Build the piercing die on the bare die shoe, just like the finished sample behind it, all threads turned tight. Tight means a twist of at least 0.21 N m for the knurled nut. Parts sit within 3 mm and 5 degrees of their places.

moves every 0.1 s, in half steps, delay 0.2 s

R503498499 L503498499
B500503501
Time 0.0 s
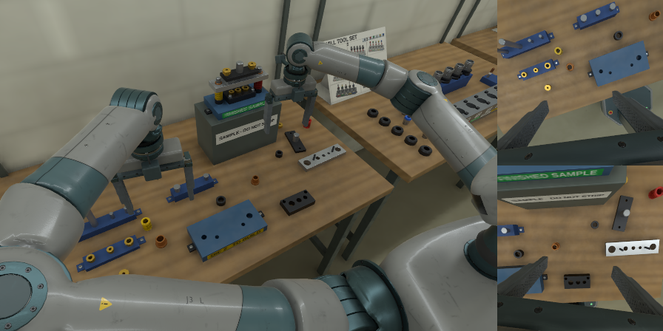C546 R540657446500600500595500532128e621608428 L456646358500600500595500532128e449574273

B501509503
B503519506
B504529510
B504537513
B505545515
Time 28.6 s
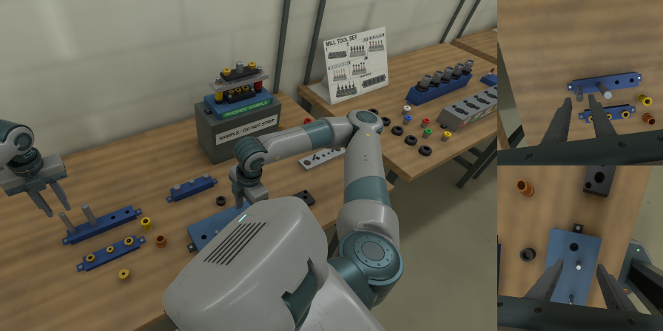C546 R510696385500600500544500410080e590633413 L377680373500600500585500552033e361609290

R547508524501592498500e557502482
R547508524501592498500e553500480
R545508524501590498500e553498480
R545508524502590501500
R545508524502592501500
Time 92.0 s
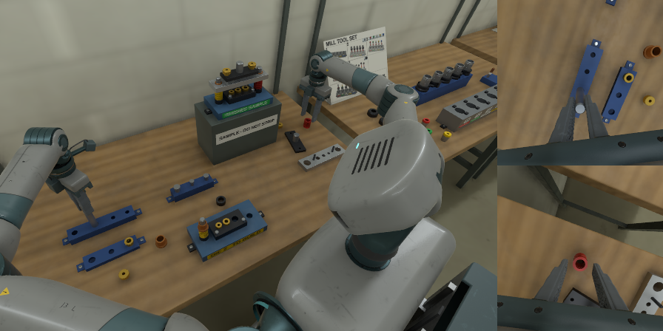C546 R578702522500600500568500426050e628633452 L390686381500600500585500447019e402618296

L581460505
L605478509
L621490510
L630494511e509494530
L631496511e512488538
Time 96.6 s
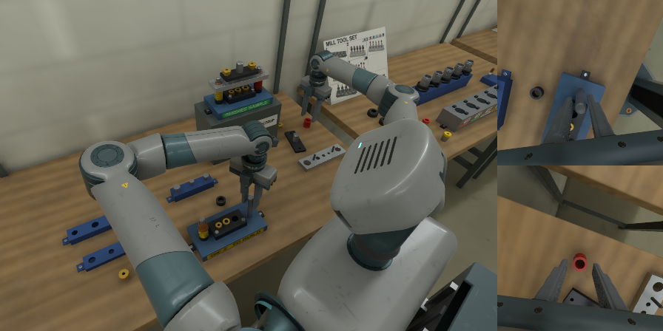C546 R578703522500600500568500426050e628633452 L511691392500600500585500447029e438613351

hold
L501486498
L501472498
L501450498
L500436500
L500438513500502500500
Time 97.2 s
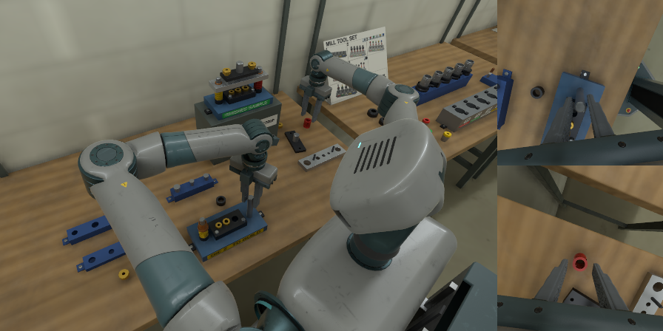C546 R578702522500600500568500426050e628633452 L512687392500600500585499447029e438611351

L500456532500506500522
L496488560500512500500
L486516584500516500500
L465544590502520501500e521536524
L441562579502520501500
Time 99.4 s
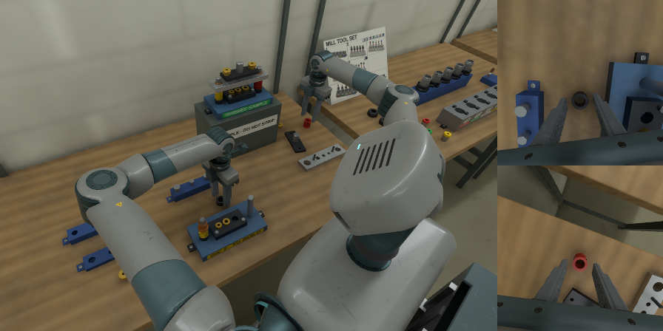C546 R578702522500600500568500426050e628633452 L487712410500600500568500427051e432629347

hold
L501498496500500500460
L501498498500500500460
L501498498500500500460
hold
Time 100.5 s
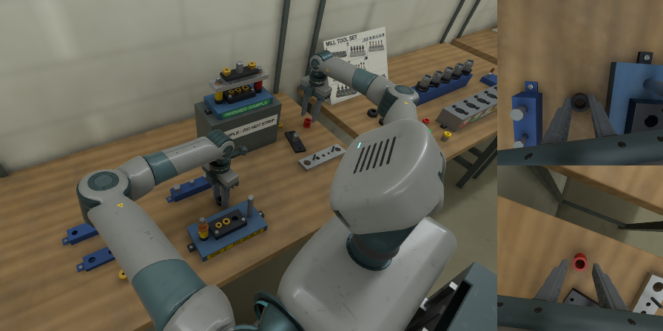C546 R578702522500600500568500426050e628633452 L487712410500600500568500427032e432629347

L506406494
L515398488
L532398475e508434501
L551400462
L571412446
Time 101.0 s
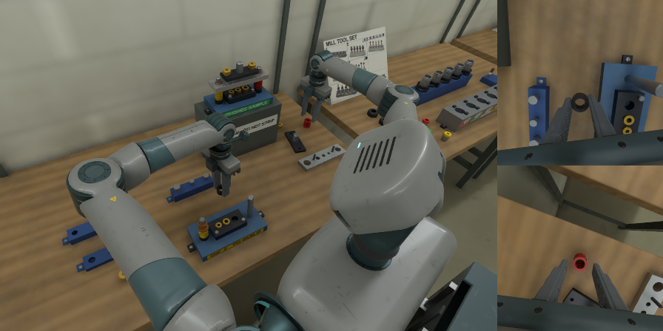C546 R578702522500600500568500426050e628633452 L489693409500600500568500427032e432618346

L585428438
L586452434
L583474437
L566488451
L544496464
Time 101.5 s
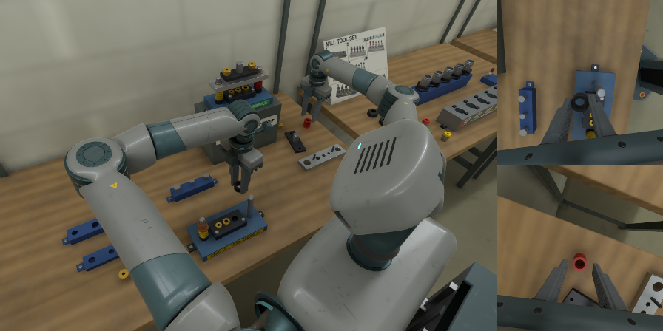C546 R578702522500600500568500426050e628633452 L506679396499600500568501427032e436607348

L524498481
hold
hold
hold
L499506497
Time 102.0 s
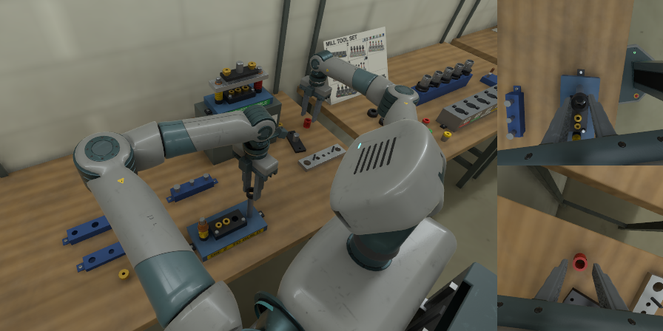C546 R578702522500600500568500426050e628633452 L512679392500600500568500427032e438606350

L498514495e496504499
L498522495
L497526497502500501500
L499542497
L501562498
L501576498
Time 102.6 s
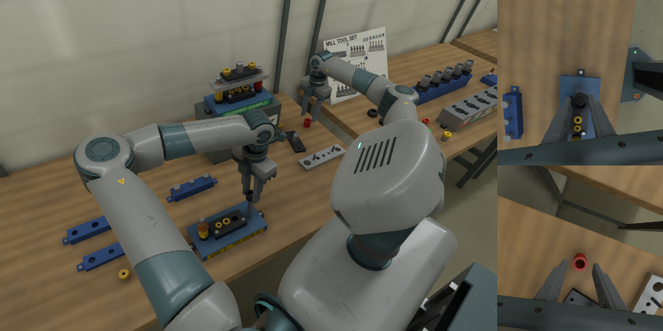C546 R578702522500600500568500426050e628633452 L512683392500600500568500427032e438609350

L501580496
L501580496
L499576496
L499558496
L501536498
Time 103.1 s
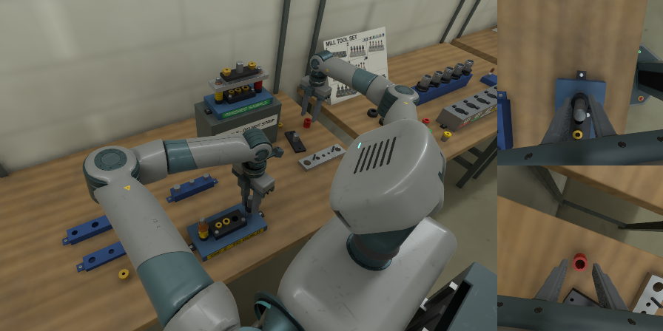C546 R578702522500600500568500426050e628633452 L512700392500600500568500427032e438621352

L501516498
hold
hold
hold
L499504496500500500510
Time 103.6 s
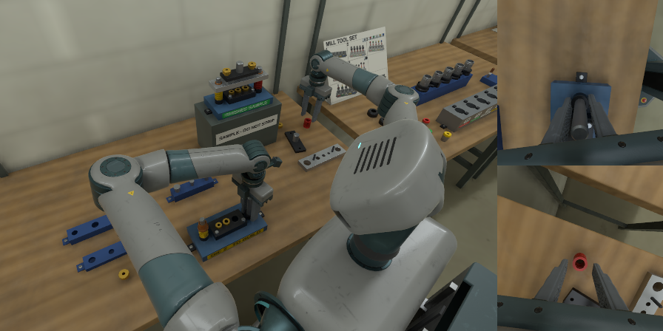C546 R578702522500600500568500426050e628633452 L512706392500600500568500427032e438624352

hold
hold
L501496498
L501494498
L501484498
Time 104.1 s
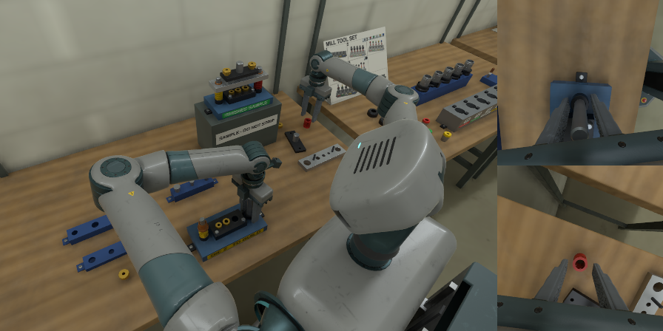C546 R578702522500600500568500426050e628633452 L512707392500600500568500427042e438624352

L499472497
L494446494
L485422488500502500500e488450485
L465404478500506500500e471436467
L444402466500510500500e456436449
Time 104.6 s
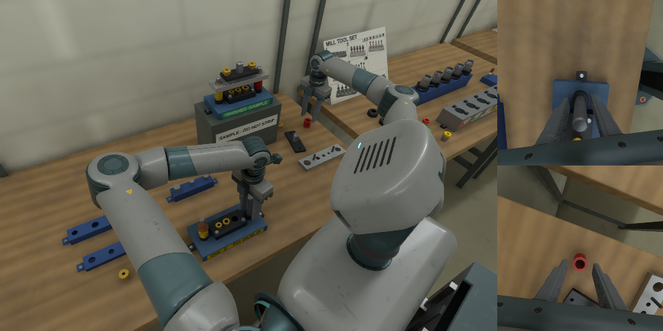C546 R578702522500600500568500426050e628633452 L511699392500600500568500427042e437619351

L424410455500514500500e438444428
L409422450500516500500
L395442447500518500500
L387462447498520499500
L381482446498520499500
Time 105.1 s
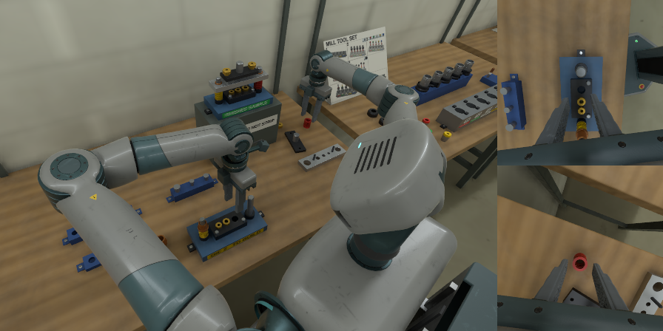C546 R578702522500600500568500426050e628633452 L494680383500600501560501420042e423607335

L378494450497520501500
L376506453499520502500
L377516458499520502500
L378532462499520502500e455530402
L380546467500520500500
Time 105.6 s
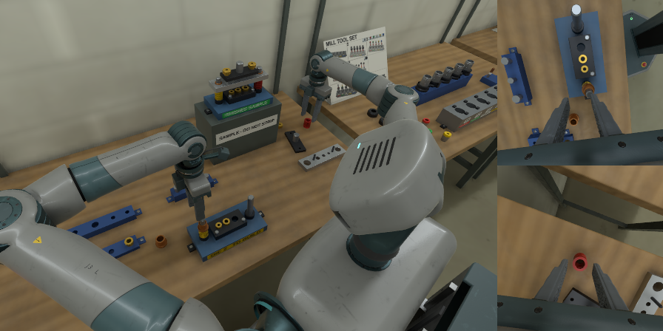C546 R578702522500600500568500426050e628633452 L467679373500600500547500412042e408611311

L383556472500518500500
L386560476499518502500
L384562479501518503500
L386564482501518503500
L391564486501518503500
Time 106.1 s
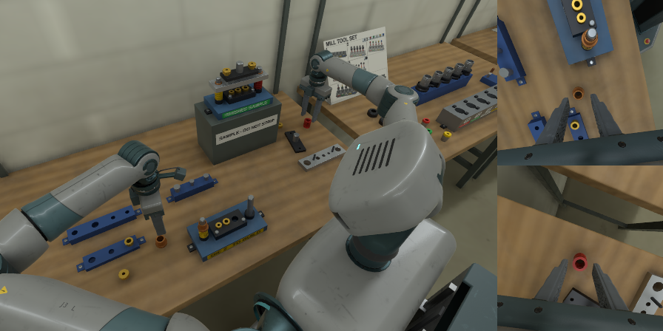C546 R578702522500600500568500426050e628633452 L441691368501600500533500406042e401620293

L400558489501516503500e494530468
L424546493501512503500e496520480
L449530495
L475514498502504501500
hold
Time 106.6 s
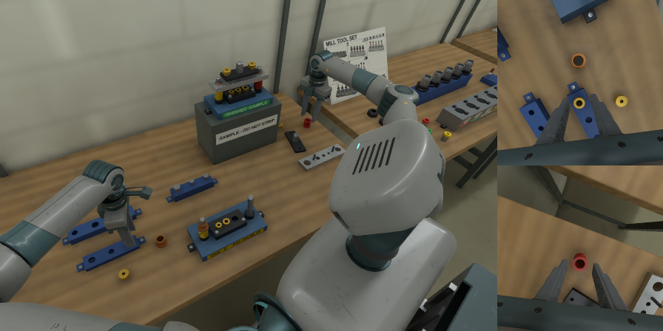C546 R578702522500600500568500426050e628633452 L421703367500600500523500403042e399626285

L499500497
hold
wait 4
L503498499
hold
hold
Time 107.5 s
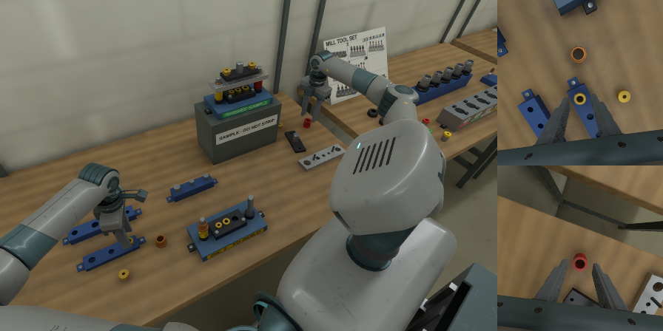C546 R578702522500600500568500426050e628633452 L420704367500600500522500403042e399627284

hold
L499514497
L497526497498500499500
L498530495
L499522497
hold
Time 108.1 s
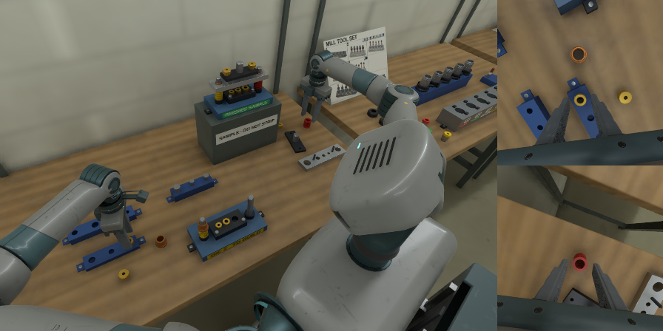C546 R578702522500600500568500426050e628633452 L420707367500600500522500403042e399629285

hold
hold
L499500496502500501460
L499500496502500501460
L499500497500500500475
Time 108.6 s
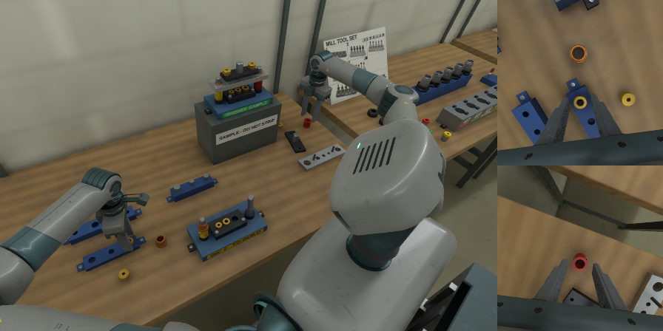C546 R578702522500600500568500426050e628633452 L420709367500600499522499403040e399630285

hold
hold
hold
L501488498
L501474498
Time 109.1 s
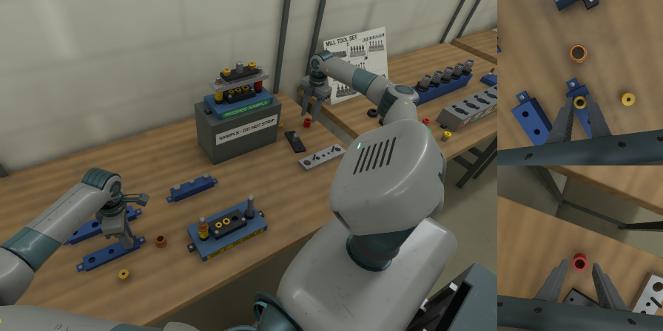C546 R578702522500600500568500426050e628633452 L420709367500600499522499403024e399630285

L506448500
L513426505
L533418515
L554426527e508458543
L581448536e514464564
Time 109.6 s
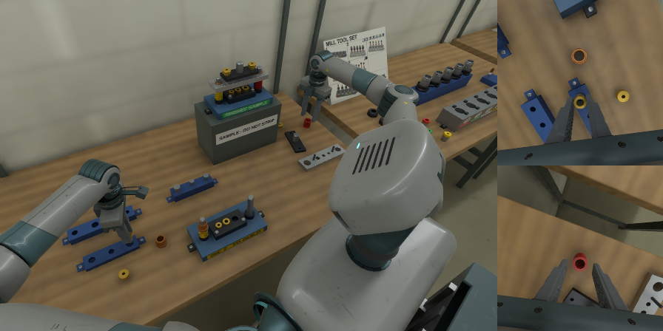C546 R578702522500600500568500426050e628633452 L422698368500600500522500403024e400624286

L601468545
L613486547
L618494545
L620498539
L622498533
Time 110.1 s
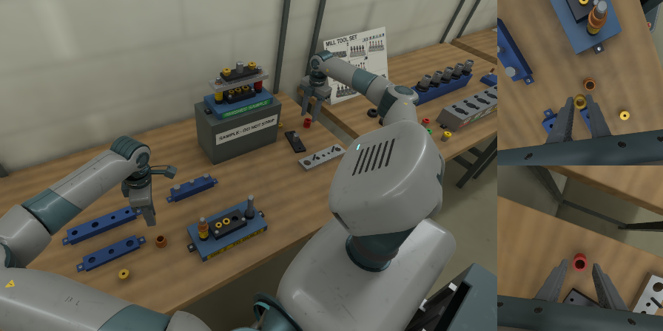C546 R578702522500600500568500426050e628633452 L443691378500600499522499403024e404619303

L624498528
L625498524e542494588
L627498518
L626498514
L626500507
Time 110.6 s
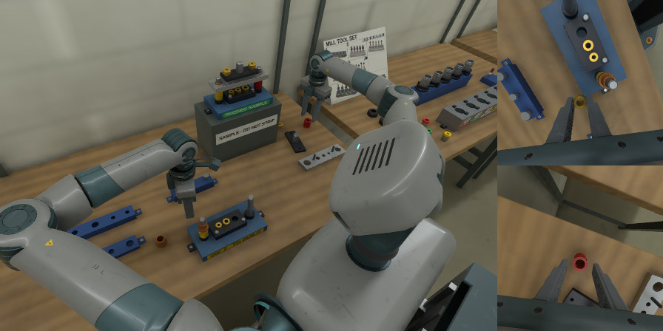C546 R578702522500600500568500426050e628633452 L471691384500600499522500403024e413618322

L623500504
L608502499
L588506496
L559514495
L533518496
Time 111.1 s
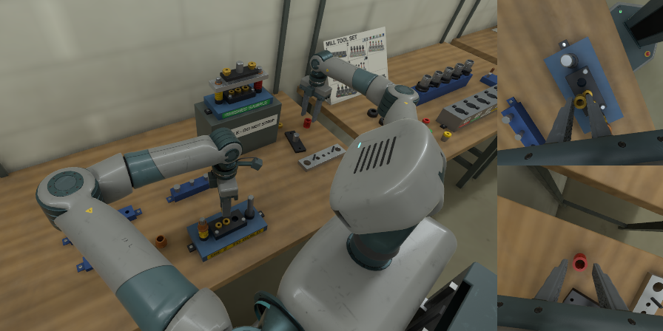C546 R578703522500600500568500426050e628633452 L496692385500600499522499403024e425618339

L514514496
hold
hold
hold
hold
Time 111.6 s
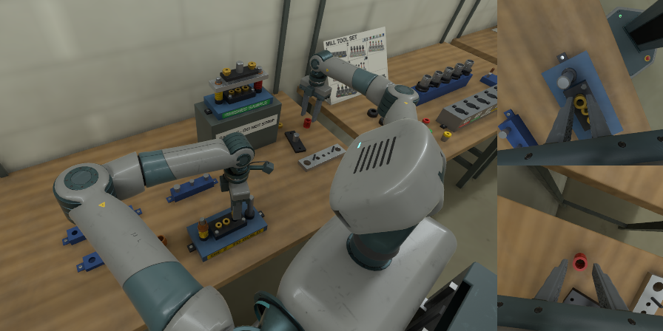C546 R578702522500600500568500426050e628633452 L500695385500600500522499403024e427620342

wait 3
L499500496
hold
hold
L499498497
hold
L499500497502500501500
L499508497
L497514497
L499520497
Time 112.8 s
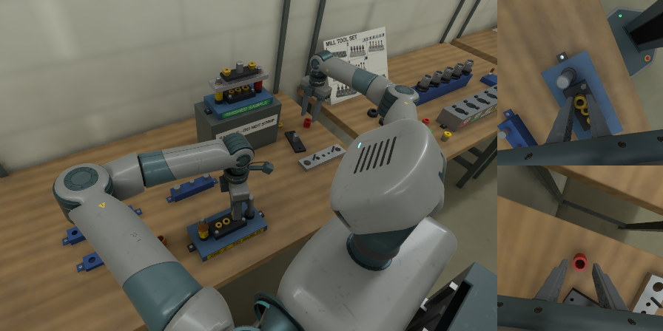C546 R578702522500600500568500426050e628633452 L500695385500600500522500403024e427621342

L498520499
L501516498
L501514498e503502503
L501514498e503502503
L499512497e503506503
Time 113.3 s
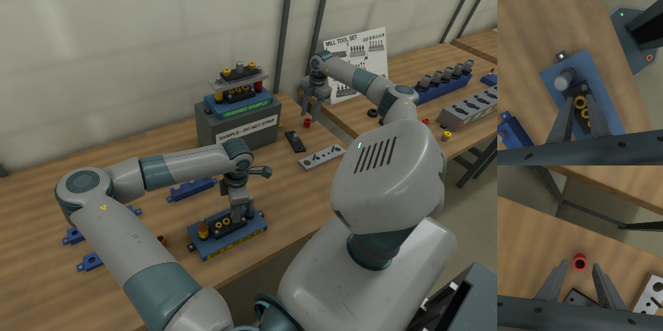C546 R578702522500600500568500426050e628633452 L500699385500600500522500403024e427623342

hold
hold
hold
hold
hold
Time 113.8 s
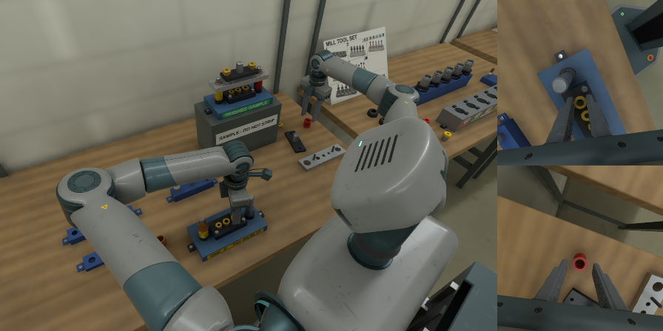C546 R578702522500600500568500426050e628633452 L500701385500600500522500403024e427624342

R499508497 L499502497502500501510
R498520499 L499500497502500501508
R499532497
R501534498
R501530496 L501498496
R499520497
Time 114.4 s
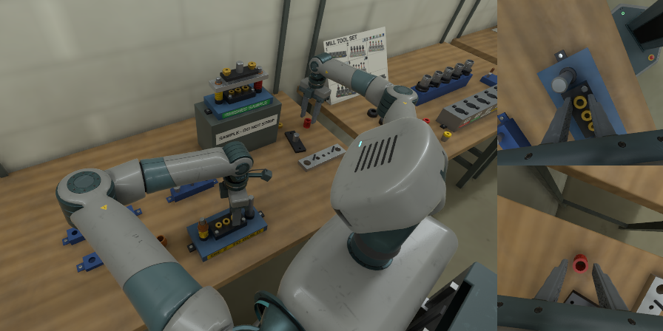C546 R578707522500600500568500426050e627634452 L500701385500600501522501403032e427624342

R499512496 L501498496
hold
hold
R499496497500500500460
R499496497500500500460
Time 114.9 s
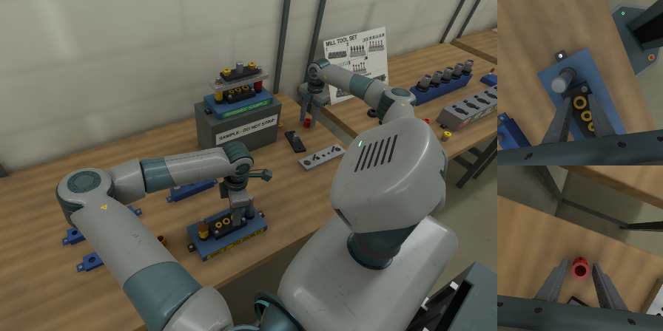C546 R578711522500600500568500426050e627636452 L500701385500600501522501403032e427624342

R499496497500500500460
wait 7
R501494496
hold
hold
hold
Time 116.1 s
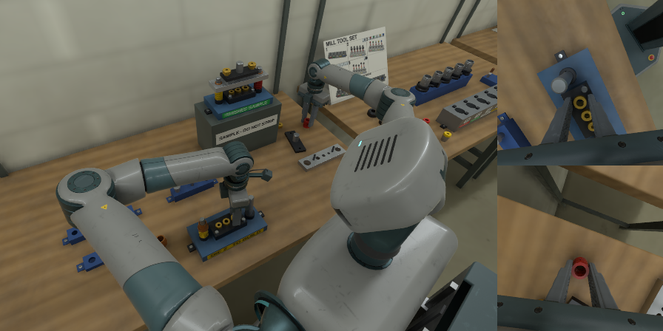C546 R578711522500600500568500426031e627636452 L500701385500600501522501403032e427624342

R498484493 L499488497
R493468483 L499478497
R483442463 L491468501
R472422440 L479468506
R464410420 L453476514
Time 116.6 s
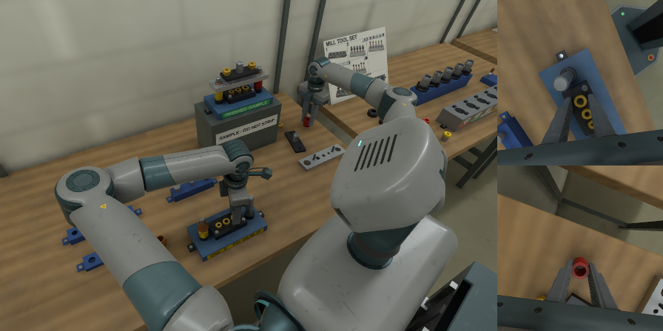C546 R577706520500600500568500426031e629634451 L499698385500600501522501403032e427622342

R455408409 L430486520500500500513
R453410403 L404498522
R452410401 L389504517
R452414399 L380510503
R452420395 L379514490
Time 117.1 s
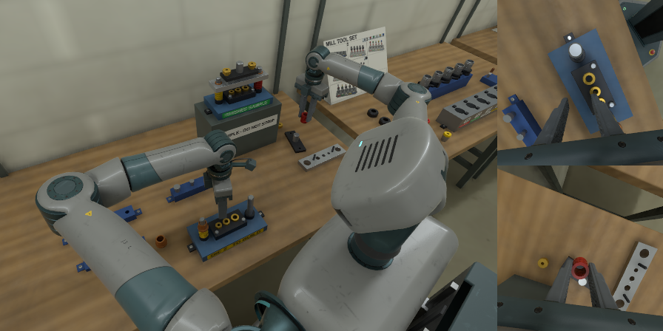C546 R567687501500600501568501426031e635628449 L484696390500600500522500403045e420621333

R448436387 L383518472
R443456381e486482504 L387520455e453510414
R440474378 L395522436
R439488376 L403520426
R440496374 L417520423
